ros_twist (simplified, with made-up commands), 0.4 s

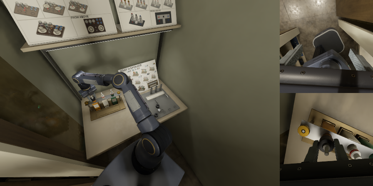R 649 -124 164, 0 0 -100, 13 -99 0, 34. L 169 386 390, 0 0 -100, 82 -57 0, 110. Base. Head -45 48. Camera 27 -55 779, 47 -47 -75, -71 -70 0

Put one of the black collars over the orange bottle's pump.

right_twist: {linear: {x: -0.001, y: 0.000, z: -0.001}, angular: {x: -0.02, y: 0.01, z: -2.23}}
right_gripper: {position: 0.024}
left_twist: {linear: {x: -0.001, y: 0.000, z: 0.000}, angular: {x: 0.00, y: 0.00, z: 0.00}}
left_gripper: {position: 0.110}
cmd_vel: {linear: {x: 0.000, y: 0.000}, angular: {z: 0.000}}
head: {pan: 0.00, tilt: 0.00}
